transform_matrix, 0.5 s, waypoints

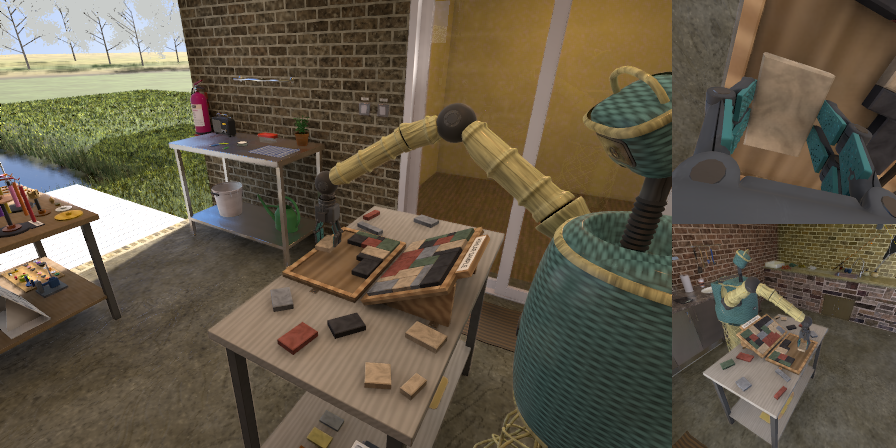R 907 -233 89, 0 0 -100, -99 -11 0, 65. Base. Camera 192 806 756, 49 -76 -43, -84 -54 -1
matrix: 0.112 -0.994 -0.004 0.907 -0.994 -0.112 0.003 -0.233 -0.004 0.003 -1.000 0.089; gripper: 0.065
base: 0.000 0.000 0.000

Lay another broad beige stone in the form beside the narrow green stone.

matrix: 0.047 -0.999 -0.002 0.927 -0.999 -0.047 0.001 -0.359 -0.001 0.002 -1.000 0.086; gripper: 0.055
